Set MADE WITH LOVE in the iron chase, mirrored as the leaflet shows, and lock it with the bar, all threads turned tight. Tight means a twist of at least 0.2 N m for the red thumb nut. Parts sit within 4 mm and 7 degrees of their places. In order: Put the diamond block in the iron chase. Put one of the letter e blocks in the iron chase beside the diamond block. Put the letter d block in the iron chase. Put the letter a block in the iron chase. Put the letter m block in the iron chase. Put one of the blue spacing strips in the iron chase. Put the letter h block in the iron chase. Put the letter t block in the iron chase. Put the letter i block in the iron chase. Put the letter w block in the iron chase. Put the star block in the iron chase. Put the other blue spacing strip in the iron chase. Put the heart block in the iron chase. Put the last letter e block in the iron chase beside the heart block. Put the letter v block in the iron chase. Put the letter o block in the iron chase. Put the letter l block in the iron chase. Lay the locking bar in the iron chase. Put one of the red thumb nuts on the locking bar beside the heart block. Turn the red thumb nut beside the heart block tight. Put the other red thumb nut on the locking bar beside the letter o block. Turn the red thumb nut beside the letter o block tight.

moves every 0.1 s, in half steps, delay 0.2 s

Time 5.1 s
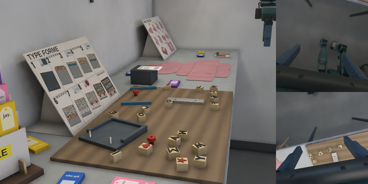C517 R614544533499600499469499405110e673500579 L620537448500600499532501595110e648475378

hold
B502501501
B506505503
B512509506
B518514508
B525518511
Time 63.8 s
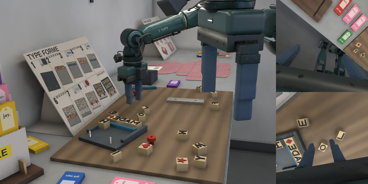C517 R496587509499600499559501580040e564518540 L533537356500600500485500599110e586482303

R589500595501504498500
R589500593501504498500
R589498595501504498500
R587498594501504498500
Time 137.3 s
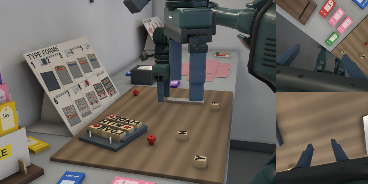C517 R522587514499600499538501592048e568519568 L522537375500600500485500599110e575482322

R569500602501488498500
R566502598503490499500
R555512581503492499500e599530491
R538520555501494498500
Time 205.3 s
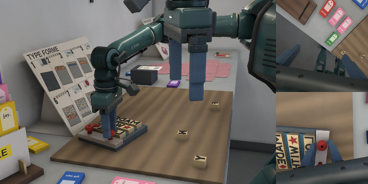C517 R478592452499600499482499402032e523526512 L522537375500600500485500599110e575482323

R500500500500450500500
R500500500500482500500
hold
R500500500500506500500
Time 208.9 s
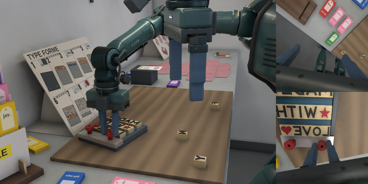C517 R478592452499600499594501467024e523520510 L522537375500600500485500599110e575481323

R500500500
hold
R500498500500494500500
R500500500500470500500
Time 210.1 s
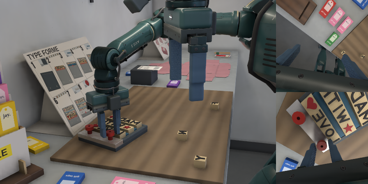C517 R478592452500600499577501563032e523522511 L522537375500600500485500599110e575481323

R500500500500386500500
R500500500500388500500
R500500500499388502500
R500500500499388502500
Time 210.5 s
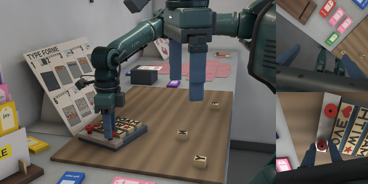C517 R478592452499600499505501600032e523522511 L522537375500600500485500599110e575482323

R500500500500386500500
R500500500500388500500
R500500500500388500500
R500500500502388501500
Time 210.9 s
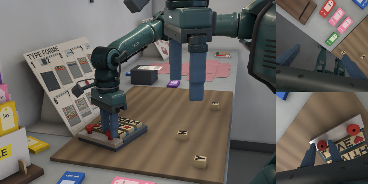C517 R478592452499600499429500571032e523524512 L522537375500600500485500599110e575482323

R500500500500388500500
R500500500500388500500
R499500502499388502500
R500500500499386502500
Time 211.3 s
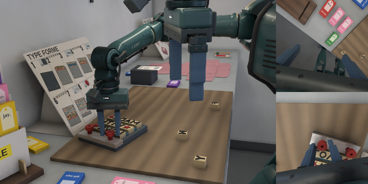C517 R478592452500600499400499495032e523525512 L522537375500600500485500599110e575482323

R500500500500390500500
R500502500500404500500
R501502498500424500483
R500500500500456500500
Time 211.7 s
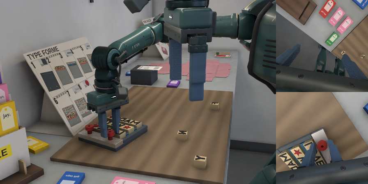C517 R478592452499600499436499423032e523526512 L522537375500600500485500599110e575482323

hold
hold
R500498500500506500500
R500498500500530500500e497488497
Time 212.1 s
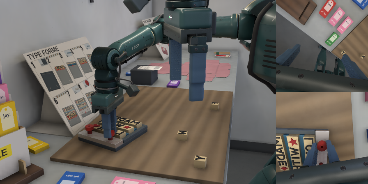C517 R478593452499600499468499405024e523527512 L522537375500600500485500599110e575482323

R500498500500560500500
R500498500500586500500
R500498500500602500500
R500498500501608498500
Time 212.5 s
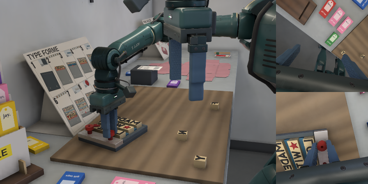C517 R478593452499600499448498415024e523525512 L522537375500600500485500599110e575482323

R500498500501610498500
R499500502500610500500
R500500500500610500500
R500500500500610500490
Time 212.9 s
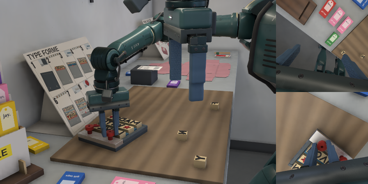C517 R478593452499600499403499477023e523525512 L522537375500600500485500599110e575482323

R500500500500610500500
R500500500500610500500
R502500501500610500500e499492497
R502500501500610500500
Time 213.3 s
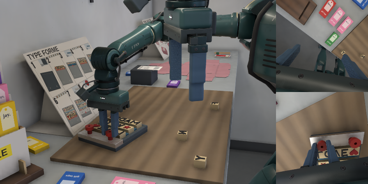C517 R478593452499600499416500555023e523524512 L522537375500600500485500599110e575482323

R502500501500612500500
R502500501498610499500
R502500501498610499500
R503500499499610497500e501490498
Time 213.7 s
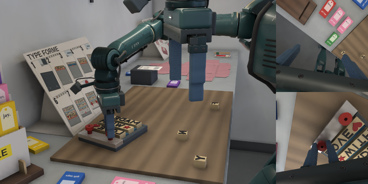C517 R478593452499600499483500598023e523523511 L521537375500600500485500599110e575482323

R503500499499608497500
R503500499498594499500
R503500499500576500500
R501500498500546500500
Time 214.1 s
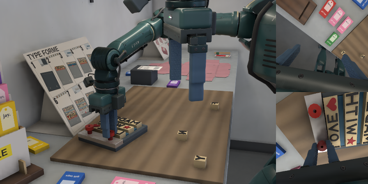C517 R478593452499600499559501581023e523521511 L522537375500600500485500599110e575482323

hold
hold
hold
R501500498498502499511
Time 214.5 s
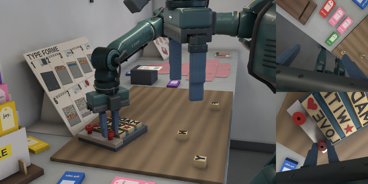C517 R478593452499600500583501555023e523521511 L522537375500600500485500599110e575482323

hold
hold
hold
R499490502
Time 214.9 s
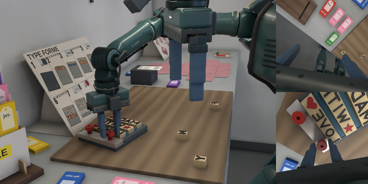C517 R478593452499600499584502555034e523521511 L522537375500600500485500599110e575482323

R499474502
R504454502500500500516
R507440503
R520432508500500500536
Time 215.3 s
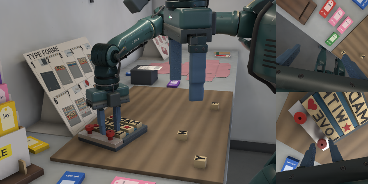C517 R478589452499600499584502554034e523520511 L522537375500600500485500599110e575482323

R535426514
R550430521500500500533
R562440523
R558456522501500498520
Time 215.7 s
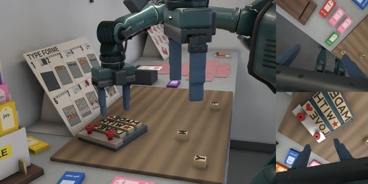C517 R484574455499600498584502554065e525512516 L522537375500600500485500599110e575482323

R545472516
R529486510
hold
hold
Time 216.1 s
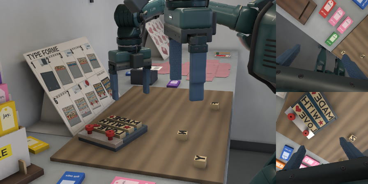C517 R495566459499600499584501554090e530505525 L522537375500600500485500599110e575482323

hold
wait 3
R501502498
hold
hold
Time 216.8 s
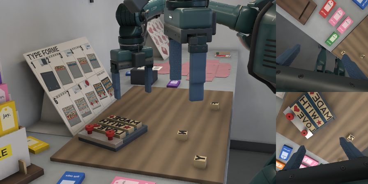C517 R496566459500600499584501554090e530505526 L522537375500600500485500599110e575482323

hold
hold
hold
hold
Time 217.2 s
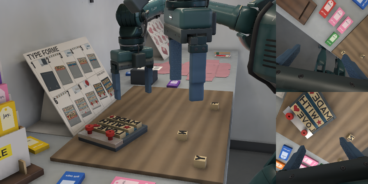C517 R496566459500600499584501554090e530505526 L522537375500600500485500599110e575482323

hold
hold
hold
hold
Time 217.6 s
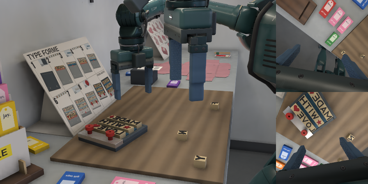C517 R496566459500600499584501554090e530505526 L522537375500600500485500599110e575482323

done
